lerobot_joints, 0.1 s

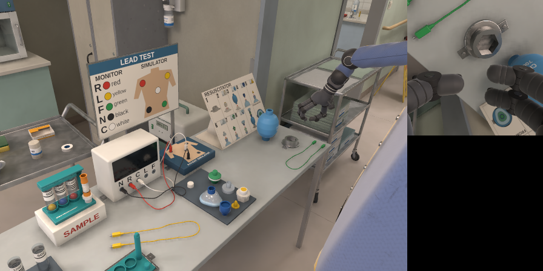R joints 93 85 -114 86 -48 10 35, 687 -790 139, 36 16 -92, 46 83 33, 24, tips 0 -24 159, 15 22 160, -15 23 160. Torso joints 810. Base. Camera 31 584 862, 61 -61 -50, -69 -72 2
{"j1.pos": 92.9, "j2.pos": 84.7, "j3.pos": -113.6, "j4.pos": 85.7, "j5.pos": -47.6, "j6.pos": 10.2, "j7.pos": 34.7, "grip.pos": 16, "thumb_x.pos": 0.0, "thumb_y.pos": -24.3, "thumb_z.pos": 158.7, "index_x.pos": 15.2, "index_y.pos": 22.2, "index_z.pos": 159.6, "middle_x.pos": -15.2, "middle_y.pos": 22.6, "middle_z.pos": 159.7, "t1.pos": 809.8, "forward.pos": 0.0, "left.pos": 0.0, "turn_left.pos": 0.0}

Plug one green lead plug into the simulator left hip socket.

{"j1.pos": 97.8, "j2.pos": 83.2, "j3.pos": -118.8, "j4.pos": 85.7, "j5.pos": -51.1, "j6.pos": 7.1, "j7.pos": 43.8, "grip.pos": 16, "thumb_x.pos": 0.0, "thumb_y.pos": -23.9, "thumb_z.pos": 158.3, "index_x.pos": 15.2, "index_y.pos": 22.6, "index_z.pos": 159.4, "middle_x.pos": -15.2, "middle_y.pos": 22.1, "middle_z.pos": 160.6, "t1.pos": 809.1, "forward.pos": 0.0, "left.pos": 0.0, "turn_left.pos": 0.0}
